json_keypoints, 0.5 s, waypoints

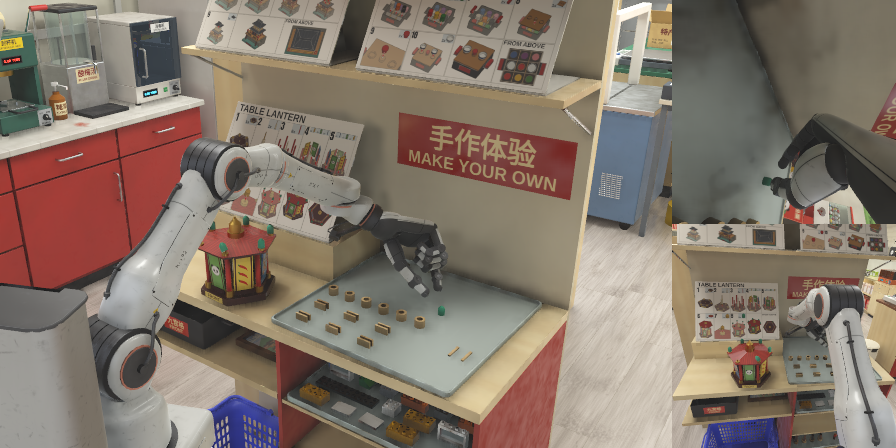R 640 -455 59, -46 -53 -72, 75 -66 0, 6, tips 21 46 177, 22 86 178, 9 62 105, -14 57 94, -30 55 85. Base. Camera -815 -572 831, 90 21 -39, 22 -97 0
{"arm": {"points": [694.6, -391.8, 145.0, 629.7, -446.2, 59.0, 649.4, -463.5, 59.0], "thumb": [20.9, 46.4, 176.8], "index": [22.0, 86.1, 178.2], "middle": [9.2, 61.7, 105.4], "ring": [-13.7, 57.0, 93.7], "little": [-30.4, 55.0, 85.0]}, "base": [0.0, 0.0, 0.000]}

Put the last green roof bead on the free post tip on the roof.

{"arm": {"points": [640.0, -455.7, 178.0, 607.9, -469.6, 62.4, 630.8, -481.8, 60.5], "index": [21.8, 85.9, 178.1], "middle": [9.2, 61.6, 104.7], "ring": [-13.8, 56.9, 93.8], "little": [-30.1, 55.0, 85.1]}, "base": [-0.1, 0.1, 0.000]}
